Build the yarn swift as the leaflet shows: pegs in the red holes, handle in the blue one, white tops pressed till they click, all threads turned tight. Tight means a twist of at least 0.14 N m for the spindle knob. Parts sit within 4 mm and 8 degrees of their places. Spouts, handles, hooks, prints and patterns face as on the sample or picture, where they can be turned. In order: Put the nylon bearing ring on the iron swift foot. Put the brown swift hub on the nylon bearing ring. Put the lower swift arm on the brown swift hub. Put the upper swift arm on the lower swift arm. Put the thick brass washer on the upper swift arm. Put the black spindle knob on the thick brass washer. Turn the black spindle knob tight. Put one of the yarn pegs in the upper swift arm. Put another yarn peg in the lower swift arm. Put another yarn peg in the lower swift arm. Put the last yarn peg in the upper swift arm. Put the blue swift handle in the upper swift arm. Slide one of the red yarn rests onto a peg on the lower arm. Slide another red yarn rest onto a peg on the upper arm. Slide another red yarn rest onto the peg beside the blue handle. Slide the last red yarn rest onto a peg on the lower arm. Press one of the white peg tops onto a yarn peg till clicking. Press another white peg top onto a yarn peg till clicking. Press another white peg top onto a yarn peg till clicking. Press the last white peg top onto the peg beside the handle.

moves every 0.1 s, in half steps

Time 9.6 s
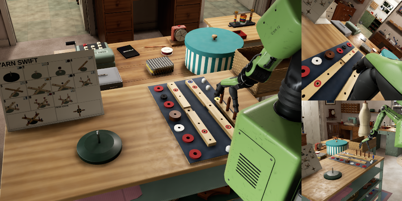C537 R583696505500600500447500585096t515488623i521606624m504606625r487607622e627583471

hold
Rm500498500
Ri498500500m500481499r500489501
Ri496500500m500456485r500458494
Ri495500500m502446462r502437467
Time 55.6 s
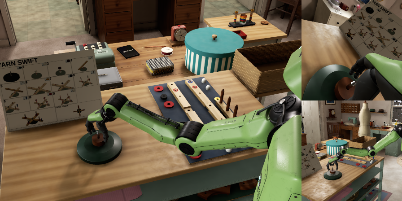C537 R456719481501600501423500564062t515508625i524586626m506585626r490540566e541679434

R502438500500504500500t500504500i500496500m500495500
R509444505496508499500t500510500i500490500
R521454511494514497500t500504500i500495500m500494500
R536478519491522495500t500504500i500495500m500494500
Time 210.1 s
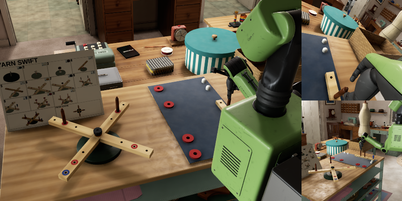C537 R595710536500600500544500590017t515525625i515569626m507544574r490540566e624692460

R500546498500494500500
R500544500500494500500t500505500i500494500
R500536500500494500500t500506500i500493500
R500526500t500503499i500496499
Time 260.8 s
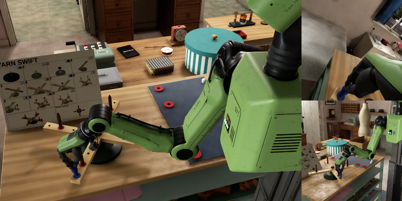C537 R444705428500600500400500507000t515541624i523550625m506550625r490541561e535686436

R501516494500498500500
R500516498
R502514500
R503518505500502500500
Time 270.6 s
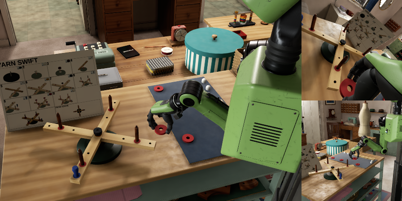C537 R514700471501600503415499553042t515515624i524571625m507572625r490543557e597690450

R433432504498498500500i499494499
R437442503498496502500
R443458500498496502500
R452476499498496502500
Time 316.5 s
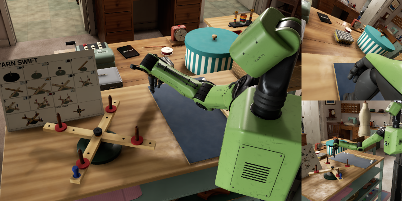C537 R512723566500600500537500593033t515523624i524571625m506572625r490541566e563687500

hold
B500500499
B500500490
B500500475
R502498502 B500500457
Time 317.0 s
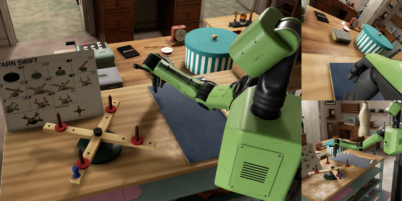C537 R517723568500600500540500592033t515523624i524571625m506572625r490541566e566687501

R504500503 B500500444
B500500436
R502500500 B500500435
B500500438
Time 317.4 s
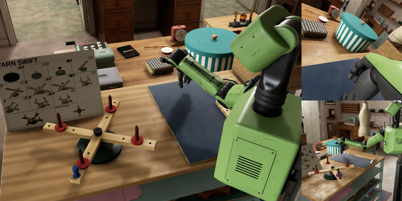C537 R552723578500600500556500583033t515523624i524571625m506572625r490541566e587687503

B500500447
B500500459
R498500498 B500500476
R496498497
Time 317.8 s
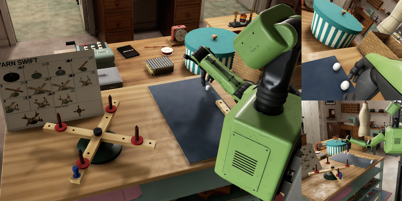C537 R577723581500600500566500575033t515523624i524571625m506572625r490541566e602686502

R494498497
hold
R500500500
hold
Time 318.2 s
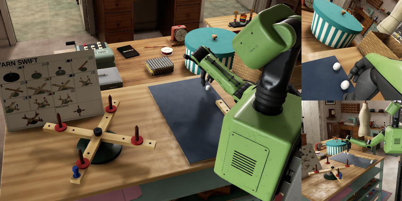C537 R576723581500600500566500575033t515523624i524571625m506572625r490541566e601687502

hold
hold
R499500522498490500500
R499498548496482499500
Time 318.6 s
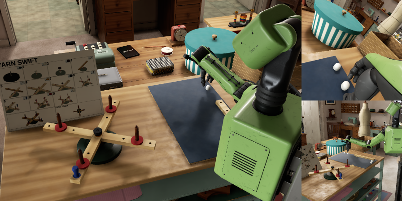C537 R576723583500600499564500577033t515523624i524571625m506572625r490541566e601686502

R500498567498474500500
R499498573500470500500
R501498565504472501500
R499498550506478501500
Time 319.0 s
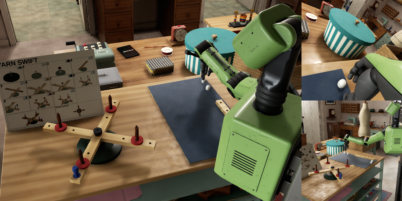C537 R576723597500600498548501588033t515523624i524571625m506572625r490541566e594677508

R500498528504486501500
hold
hold
hold
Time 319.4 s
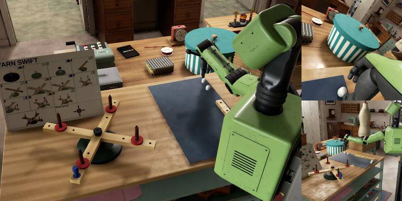C537 R576723601500600500542500591033t515523624i524571625m506572625r490541566e592675509

R502516500500498500500
R502532500500496500500
R500538500500496500500
R498534500502496500500t500504500i500496500m500496500
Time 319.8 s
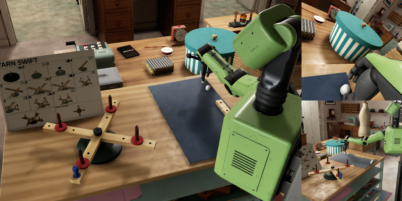C537 R576729601500600500540500592033t515523624i524571625m506572625r490541566e592675508

R498526500502496500500t500505500i500495500m500495500
R500520498500496500500t500505500i500495500m500495500
R500510500i500499500m500499500
Rt500507498i500497499m500497499r500500498
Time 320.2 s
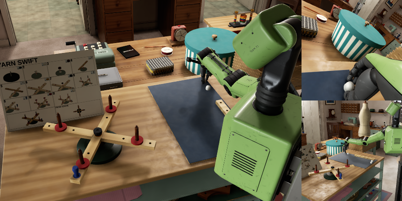C537 R576733601500600500538500593023t515528624i524566625m506567625r490541566e591676508

Rt500502500i500499500m500499500r500499500
Rt500505498i500497499m500497499r500500498
Rt501509498i499494499m500495499r500500497
Rt500505499i499497499m500498499
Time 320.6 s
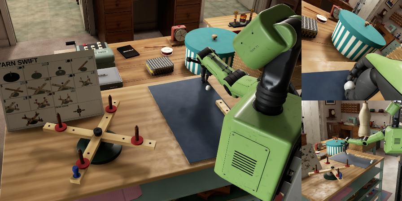C537 R576733601500600500538500593017t515532623i524564625m506564625r490541563e591676508

Rt500505499i499496499m500498499r500500497
Rt501506498m500497499r500500497
hold
Rt501507498i500495499r500500497
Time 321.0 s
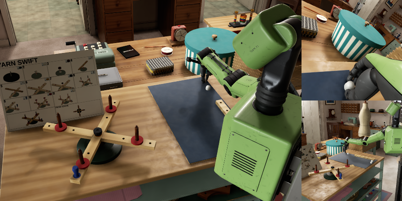C537 R576733601500600500538500593017t515532623i523564625m506563624r490541560e591676508

R498496498
R491474495498502500500r500501497
R480452487494502499500
R452452469486494496500
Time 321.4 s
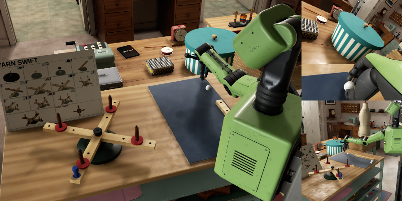C537 R573726599501600497538502592016t515532623i524563625m506563624r490542557e591676508

R424464450479482493500t501508498m500497499r499501499
R409470444479476493500t501509498i499495499m500496499
R407472442481474495500t501510498i499494499r500501499
R410472440481472495500t501511497i499493498m499495498r500501500
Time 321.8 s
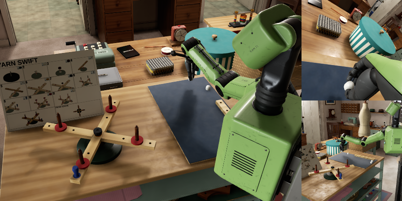C537 R554720586507598483521515596016t515532624i524563625m506563625r490543556e583677506

R412472441482470497500
R412472441486470498500t501512496i498492498m500494498
R410472440490470501500
R410472440492468501500
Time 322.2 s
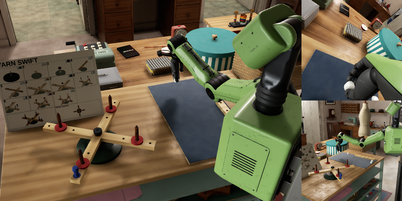C537 R535713572513596476499524597015t515533624i523563625m506563625r490543556e573678503

R410472438492466503500
R410472438493466503500
R412470439497466506500
R412470437499466506500
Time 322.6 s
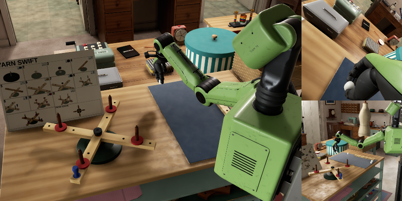C537 R516707559517596477473527592015t515532624i523563626m506563625r490543556e563679498

R412472437499466508500
R411472434501466508500
R413472435503466510500
R413470435504466511500
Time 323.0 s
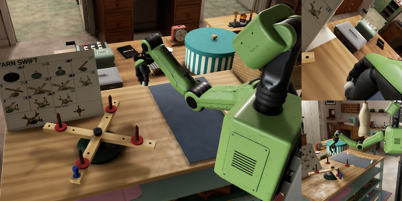C537 R497701545516597483448523583015t515532624i523563626m506563625r490543556e553680491

R413470433506466513500
R415470433508468513500
R415470433508468515500
R415470433510468516500
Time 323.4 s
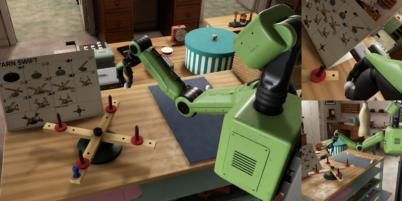C537 R478695531509599492427512568015t515532624i523563626m506563625r490543556e544680483

R419472433510468516500
R430478441510474514500
R444482453508480511500
R468490473505488507500
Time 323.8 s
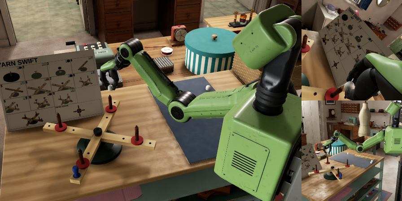C537 R464690520501600500416500554015t515532624i523563626m506563625r490543556e537679474

R487496490
R498500498
hold
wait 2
R500500498
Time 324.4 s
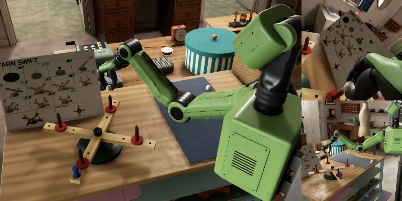C537 R464690520500600500415500553015t515532624i523563626m506563625r490543556e536679474

hold
hold
R500520500
R500536502500502500500
R502534502
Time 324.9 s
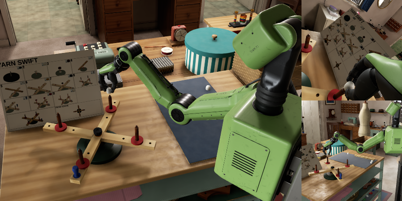C537 R464694520500600500415500553015t515532624i523563626m506563625r490543556e537681473

R502522502
R500518500
R500514500
R500510498
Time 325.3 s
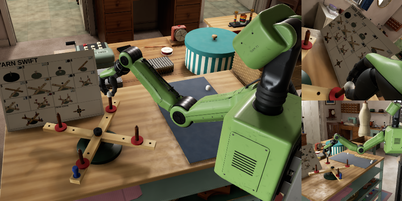C537 R464698520500600500416500554015t515532624i523563626m506563625r490543556e539683472

hold
hold
hold
Rt501506499i500496499m500497499
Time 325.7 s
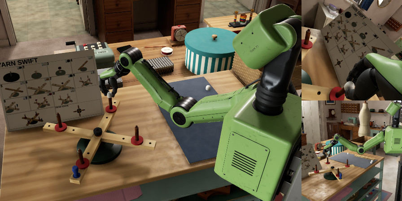C537 R464699520500600500416500554015t515532624i523563626m506563625r490543556e539683472

Rt500499500i500499500m500499500
Rt500499500i500502500m500502500
Rt500499500m500502500
hold
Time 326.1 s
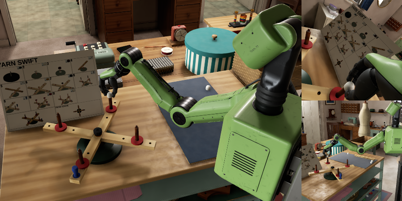C537 R464699520500600500416500554019t515530624i524564626m506564625r490543556e539683472

Ri500501500
R500494500
R500484500
R500476500500500500500t500504500i500494500m500495500r501497510
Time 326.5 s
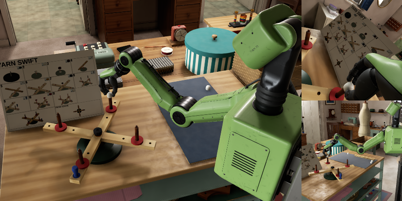C537 R464697520500600500416500554020t515530624i524565626m506565625r490543556e538683472

R500472500
R500478500t500504500i500494499m500495500
Rt500503500i500494499m500495500
Rt500503500i500495500m500495500
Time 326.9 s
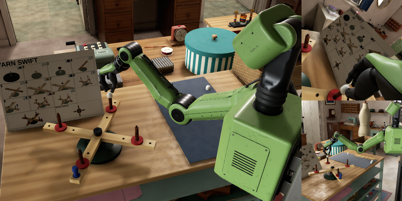C537 R464693520500600500416500554008t515535624i524557625m506559625r490540566e537681473

Rt500503500i500496500m500495500
Rt500504500i500496500m500495500
Rt500504500i500496500m500495500
Rt500504500
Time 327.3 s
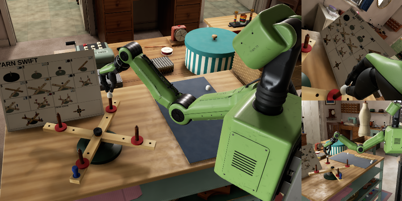C537 R464693520500600500416500554000t515539624i524552625m506552625r490540566e537681473

Rt500504500
Rt500502499i499498499m500498499
Rt501507498i499496499m499496498r500500498
Ri499496499r500500497
Rt500504499i499498499m500498499
